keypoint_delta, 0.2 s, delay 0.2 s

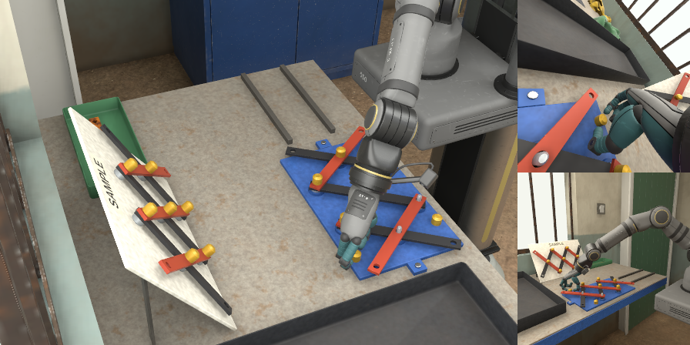R 162 821 731, 0 100 0, -53 0 -85, 17, tips 14 19 90, 14 60 92, 6 37 62. Base. Camera 830, 1 66 75, 100 -2 0

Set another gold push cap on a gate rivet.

R501501501496499492504499506t501505500i501493500m500500500 B500500500
